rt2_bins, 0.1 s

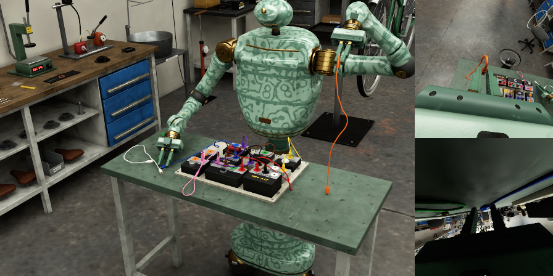R 525 -308 875, 81 20 -56, -24 97 0, 28. L 347 388 1384, 78 -1 -63, 0 -100 2, 11. Base. Camera 1938 888 1877, -75 -51 -43, -54 84 -5

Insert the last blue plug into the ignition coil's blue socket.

0 128 128 128 130 128 128 254 128 128 128 128 128 128 255 128 128 128
